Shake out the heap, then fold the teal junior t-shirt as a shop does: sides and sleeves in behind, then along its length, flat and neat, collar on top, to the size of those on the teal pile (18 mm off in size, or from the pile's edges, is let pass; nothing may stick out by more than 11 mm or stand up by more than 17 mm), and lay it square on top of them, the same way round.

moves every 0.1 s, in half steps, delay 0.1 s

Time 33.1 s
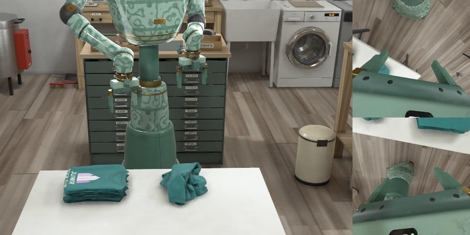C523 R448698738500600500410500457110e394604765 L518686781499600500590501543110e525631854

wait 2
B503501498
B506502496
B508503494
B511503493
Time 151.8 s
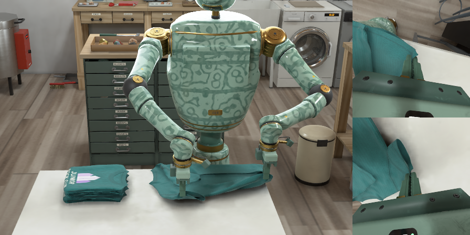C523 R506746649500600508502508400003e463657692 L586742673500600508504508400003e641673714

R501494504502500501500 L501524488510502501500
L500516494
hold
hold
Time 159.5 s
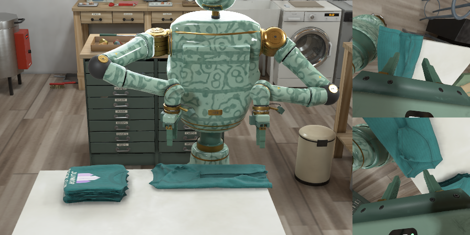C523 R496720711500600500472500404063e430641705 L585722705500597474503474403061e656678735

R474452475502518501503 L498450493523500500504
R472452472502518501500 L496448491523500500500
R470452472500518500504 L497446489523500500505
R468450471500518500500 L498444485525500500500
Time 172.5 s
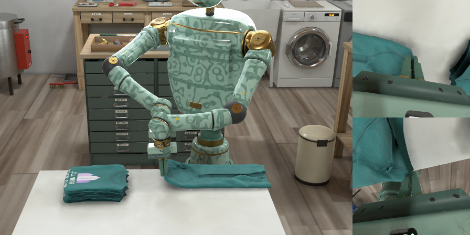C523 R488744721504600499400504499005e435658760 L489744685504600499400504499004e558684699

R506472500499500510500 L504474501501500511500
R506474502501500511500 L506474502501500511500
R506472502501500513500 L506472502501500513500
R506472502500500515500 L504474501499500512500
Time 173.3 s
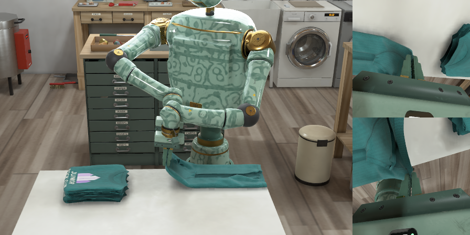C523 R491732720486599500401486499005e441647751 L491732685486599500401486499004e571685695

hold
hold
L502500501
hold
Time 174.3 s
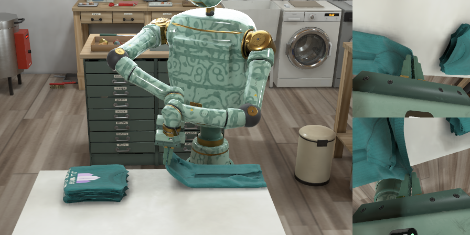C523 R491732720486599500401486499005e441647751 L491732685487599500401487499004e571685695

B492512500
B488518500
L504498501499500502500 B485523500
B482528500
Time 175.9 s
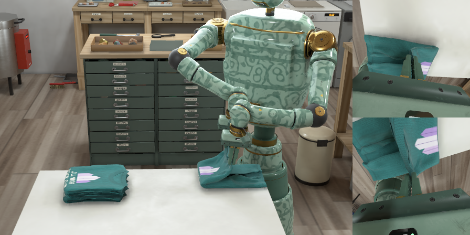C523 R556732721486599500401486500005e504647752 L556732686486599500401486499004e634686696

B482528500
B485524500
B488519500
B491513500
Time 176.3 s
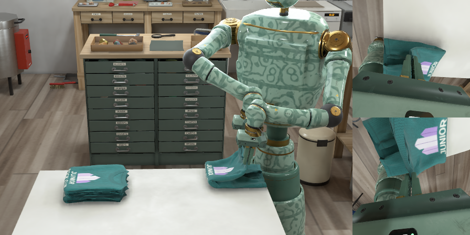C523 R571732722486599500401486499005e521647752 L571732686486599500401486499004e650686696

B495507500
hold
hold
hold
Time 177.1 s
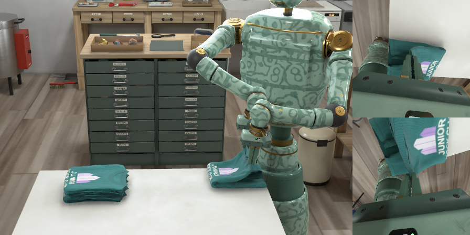C523 R573732722486599500401486499005e523647752 L573732686486599500401486499004e653686696

hold
R506506502500500506500 L506506502500500506500
R510512503499500512500 L512512503501500513500
R512514501500500515500 L514514502500500516500
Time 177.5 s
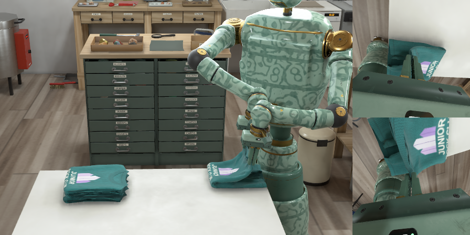C523 R574734722482598500402482500005e526648750 L574733686482598500402482499004e656687697

R510514501500500515500 L512512501500500516500
R508514502498500514500 L510514503500500516500
R508514502498498514500 L510514503500500516500
R510514503498498514500 L512514501498500514500
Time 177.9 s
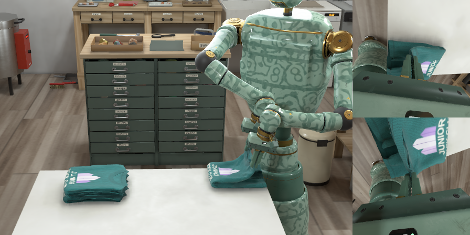C523 R575737722473596500404473499005e532648747 L576736687472596500404472499004e662690698

R510514503499500512500 L512514501498500514500
R506514502499500512500 L510514503500500516500
R506514500501500513500 L508514502500500516500
R506514500499500512500e531516493 L508516500500500515500
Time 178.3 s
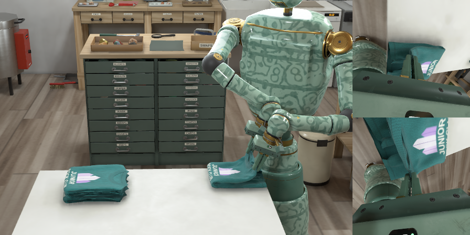C523 R577740722465593499407464499005e539650744 L578739687462592500408462499004e670692701

R506514502499500510500e523522498 L508514502500500515500
R506514502499500510500e520526501 L506514502500500515500
R506514502499500510500e522528502 L506514502498500514500
R506514500499500510500e522526502 L508514502498500514500
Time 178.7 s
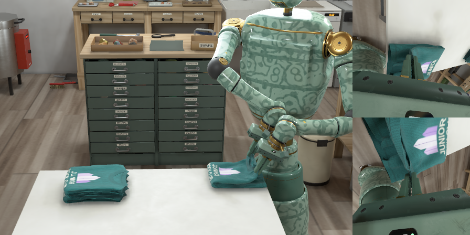C523 R578743722457590500410457499005e544654744 L580742687452588500412452499004e676694704

R506514502499500510500e522526502 L508514500498500516500
R504514501499500510500e522526504 L506516502500500516500
R504514501499500510500e521526506 L506516502500500515500
R504516501499500510500e521526507 L504514501500500515500
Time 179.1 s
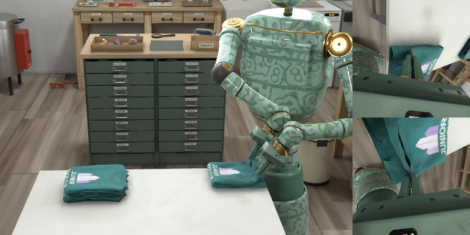C523 R579747722450587500413450499005e550661745 L581746687442581499419442499004e683696708

R504516501500500508500e521526507 L504514501500500515500
R502516501500500508500e516524508 L504514501500500515500
R502514501498500508500e516524508 L504514501499500512500
R502508501 L504510501500500508500
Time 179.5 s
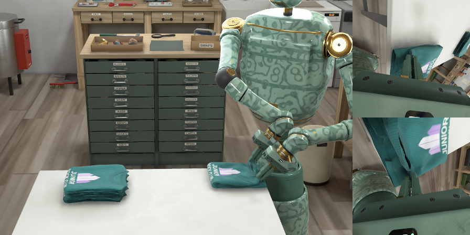C523 R579750722445584500416445499005e553665746 L582749687435576499424435499004e686697710

L502502501499500504500
hold
hold
hold
hold
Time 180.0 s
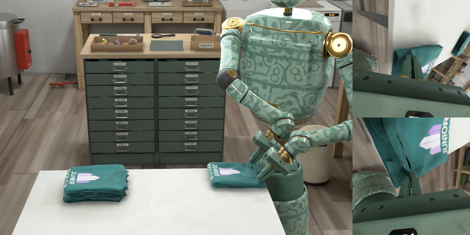C523 R580751722444583499417444500005e554667746 L582750687433574499426433499004e687697711

hold
hold
L499498502
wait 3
R502500501502500501500 L502498501
R504500501502500501510e500512506 L504498499500500500510
R506500502500500500505e497518510 L506500500500500500505
R504500501500500500509e498516508 L506500502500500500504
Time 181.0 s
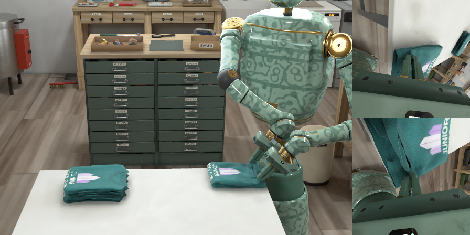C523 R580751722444583500417444499010e554668747 L582750687433574499426433499014e687697711

R504498501e500512506 L504498501
R504498501500500500508e500512506 L504498501500500500518
R506498500e500512506 L504498501
R506498502500500500509e502512507 L504498501500500500509
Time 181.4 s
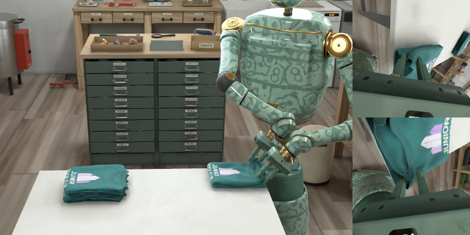C523 R581751722444583500417444499027e554672749 L584750687433574499426433499027e689697711

R506498502 L506496500
R506498500 L508496500
R510496501499500498500 L510496501
R514494502499500496504 L515494500500500500504
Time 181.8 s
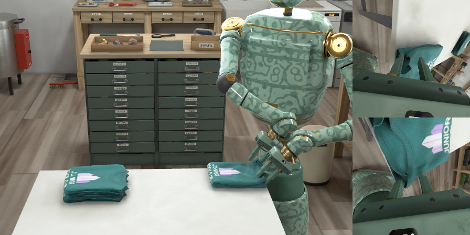C523 R583750722444583500417444499036e555672749 L585749687433574499426433499036e690696711

R520492501500500492500 L520492501
R524488502502500486500 L524490502
R524486502500500484500 L527486501
R522484502501500482504 L526484503500500500504
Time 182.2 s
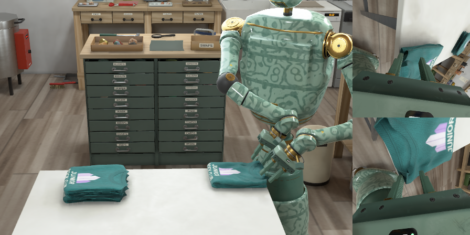C523 R586749722450586500414450499040e554672749 L589748687433574499426433499040e694695711

R518482501501500482500 L520484501
R514480502500500484504 L514482502500500500504
R508480502500500484500 L506480500501500498500
R502478501500500485504 L502478501501500496504e499498496
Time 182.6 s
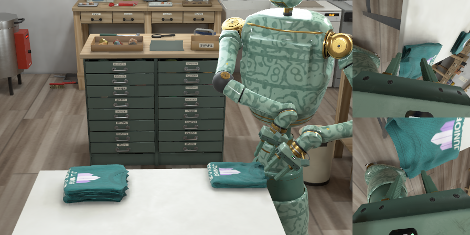C523 R590745722461592500408461499048e550670749 L593744687433574499426433499048e699692710

R493474502500500485500 L499476498500500492500
R491470504500500485503 L499472498501500490503
R486466507502500486500 L499468498500500485500
R482464508502500486504 L499466498500502484504
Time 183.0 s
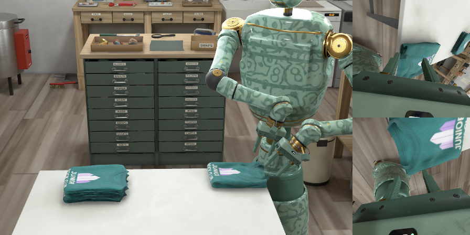C523 R590740723472596499404472499055e542668750 L593739686437578499422437499055e698691708

R477462509502500486500 L495462495501500480500
R473460508500500485504 L493458496502500478504
R468456510500500485500 L493456496500500475500
R464454511502500486504 L491454496501500473503
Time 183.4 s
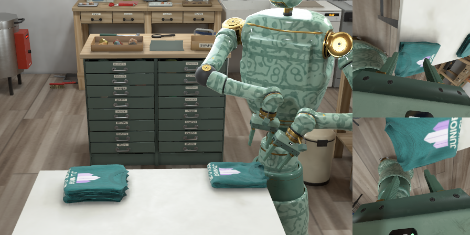C523 R584730725484599499401484499063e528663755 L593730685450587499413450499063e690687699

R460450510502500484500 L489450493500500469500
R456448511502500484503e438480540 L487446493500500467504
R451446512502500486500e439480546 L481444493502500468500
R451448512502500486500 L481446493502500468500
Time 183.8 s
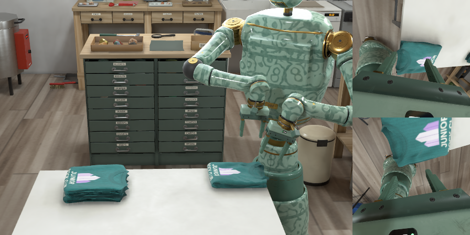C523 R577721727494600500400494499070e518659761 L591721684468595499405468499070e680682691

R469466507500500492500 L489464495499500479500
R489488503 L497486497500500492500
hold
hold
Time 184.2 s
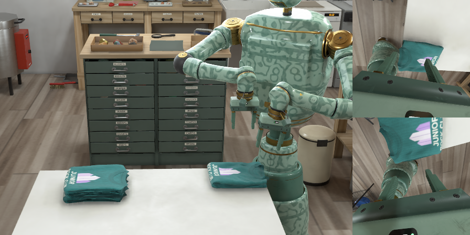C523 R570714728500600500400500499070e510656767 L588713683483599499401483499070e669675685

hold
B499497503
B496491509
B493485517
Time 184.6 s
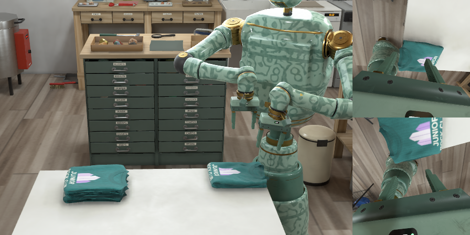C523 R570714728500600500400500499070e510656767 L588713683483599500402483498070e669674686

B490479523
L499498504 B488473529
B485468535
B484463540
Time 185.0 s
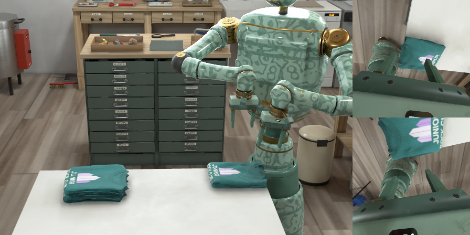C523 R569714733500600500400500492070e507656767 L590714689483598499402483492070e671675696

B482459544
B481456547
B480454550
B479452551
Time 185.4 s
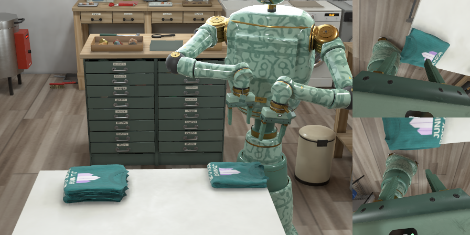C523 R566714741500600500402500480070e500656768 L593713701483598497404483480070e672675718

R500500500 B479451552
B479451552
B480453551
B481455549
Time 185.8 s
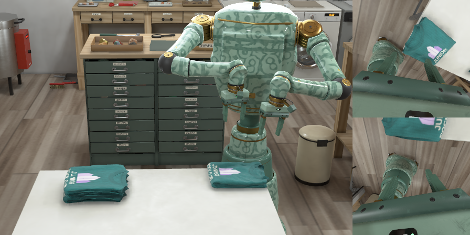C523 R562714751500600500406500465070e492656767 L594713715484598494408483465070e669675744

B482457546
B483461542
B484465537
B486470532
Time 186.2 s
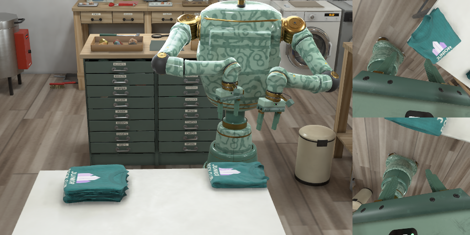C523 R556714760500600500413500451070e484656765 L593713729485598492414483452070e662675771

B489475527
B492482520
B494488513
B497494507
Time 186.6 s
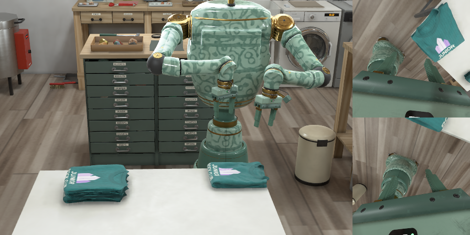C523 R552714764500600500416500445070e481656764 L592713735486599491418483446070e659675780

hold
hold
hold
hold
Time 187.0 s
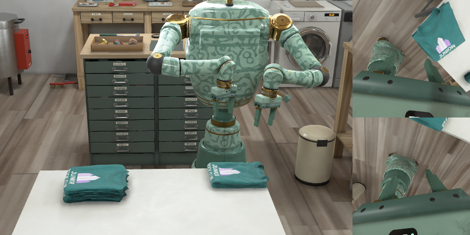C523 R552714764500600500417500444070e481656764 L592714736486598491418483445070e658675782

hold
R497508497493492504503 L498508506495494503503
R492518492487484511505 L495516511492486508505
R492522492484482512500 L494520515489484510500
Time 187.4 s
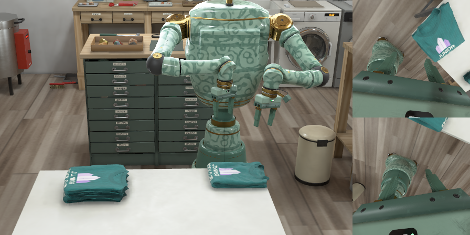C523 R552714764499600498418498443073e481656764 L591714737485598489419481444071e659675783

R492520490484482512500 L494520515490484508500
R490520489484482512500 L495522513490484508500
R490520489484482512504 L495520513490482508504
R492520490485482511500 L495520513489484510500
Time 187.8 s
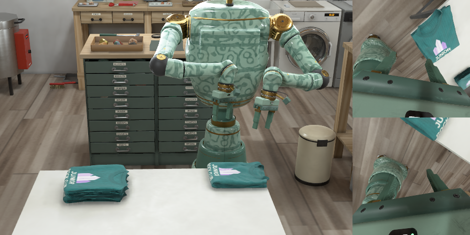C523 R550719761490599486427484433075e484657763 L590719739481596480428472436075e661680789

R492518490485482511500 L495520511489484510500
R492518490484482512500 L495520511490484508500
R493520488484482512505 L493520511488484507505
R493520488487482511500 L496520509490484508500
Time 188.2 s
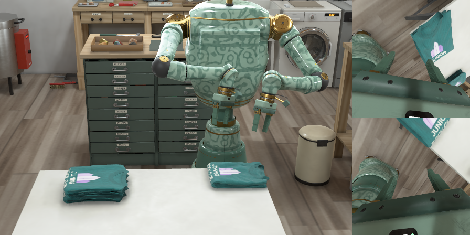C523 R548723759485595474439470427079e487659763 L589723742477593470439463430079e663685796

R494520490487482511500 L496520509490484508500
R494518490485484511500 L494520507490484508500
R495520488485484511504 L495520505489484510504
R493518488484482512500 L495520505489484510500
